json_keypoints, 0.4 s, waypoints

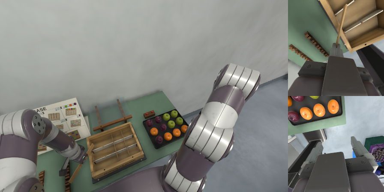R 239 -500 208, 0 0 -100, 0 -100 0, 94. L 367 185 118, 0 1 -100, -67 -74 0, 2. Base. Camera 15 -34 886, 63 -28 -72, -40 -92 0
{"right": {"points": [239.3, -499.7, 328.3, 239.0, -442.7, 208.3, 239.0, -556.7, 208.3]}, "left": {"points": [367.0, 184.6, 237.9, 359.6, 177.3, 117.8, 374.2, 193.5, 117.9]}, "base": [0.0, 0.0, 0.000]}

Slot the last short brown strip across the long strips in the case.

{"right": {"points": [239.1, -499.7, 328.3, 238.9, -442.7, 208.4, 238.9, -556.7, 208.3]}, "left": {"points": [408.9, 74.1, 233.2, 406.3, 64.7, 113.2, 411.1, 84.1, 113.2]}}
